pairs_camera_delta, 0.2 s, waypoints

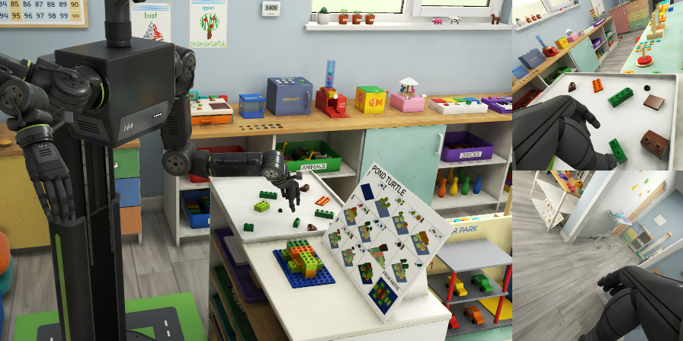R -364 63 1034, -5 91 40, 63 34 -70, 81, tips 13 -10 103, 18 89 104, 3 90 105, -11 90 102, -24 88 86. L 129 115 1840, 20 94 27, -34 32 -88, 26, tips 12 -13 105, 13 -66 105, 5 -37 63, -8 -34 56, -18 -33 50. Base. Camera 910, 5 -92 -40

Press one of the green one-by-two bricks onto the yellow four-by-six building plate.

R: position x=+0 y=+0 z=+0 thumb thumb_x=+0 thumb_y=+0 thumb_z=+0 | L: position x=+6 y=+20 z=+6 rotation rx=+0.5 ry=+0.1 rz=-0.2 grip=+1 thumb thumb_x=+0 thumb_y=+1 thumb_z=+0 index index_x=+0 index_y=+0 index_z=+0 middle middle_x=+0 middle_y=+0 middle_z=+0 ring ring_x=+0 ring_y=+0 ring_z=+0 little little_x=+0 little_y=+0 little_z=+0
